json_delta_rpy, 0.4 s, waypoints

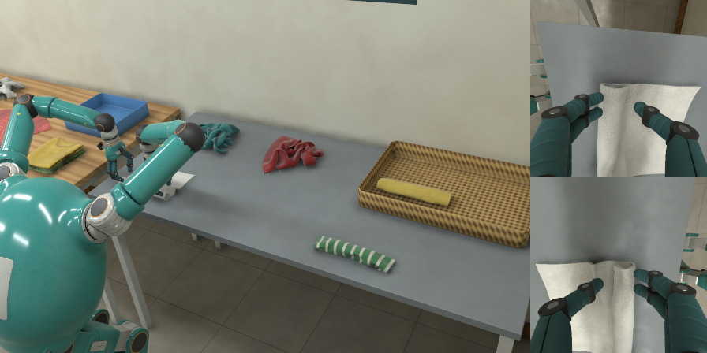R 452 -98 48, 8 1 -100, -100 1 -8, 42, tips 0 -30 145, 12 29 147, -12 29 147. L 465 107 49, 8 0 -100, 100 0 8, 42, tips 0 30 145, 12 -29 147, -12 -30 146. Base. Camera -699 -1317 1153, 69 46 -56, 49 -86 -10

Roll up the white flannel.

{"right": {"position": {"x": 42.2, "y": -0.1, "z": 11.1}, "rotation": {"roll": 0.0, "pitch": -1.0, "yaw": 0.0}, "grip": 0.27, "thumb": {"thumb_x": 0.0, "thumb_y": 3.5, "thumb_z": -0.5}, "index": {"index_x": 0.0, "index_y": -3.5, "index_z": -0.5}, "middle": {"middle_x": 0.0, "middle_y": -3.4, "middle_z": -0.5}}, "left": {"position": {"x": 38.7, "y": 1.9, "z": 9.8}, "rotation": {"roll": 0.1, "pitch": -0.7, "yaw": 0.0}, "grip": 0.27, "thumb": {"thumb_x": 0.0, "thumb_y": -5.6, "thumb_z": -0.8}, "index": {"index_x": 0.0, "index_y": 4.8, "index_z": -0.7}, "middle": {"middle_x": 0.0, "middle_y": 4.8, "middle_z": -0.5}}, "base": {"forward": -0.1, "left": 0.2, "turn_left": 0.0}}
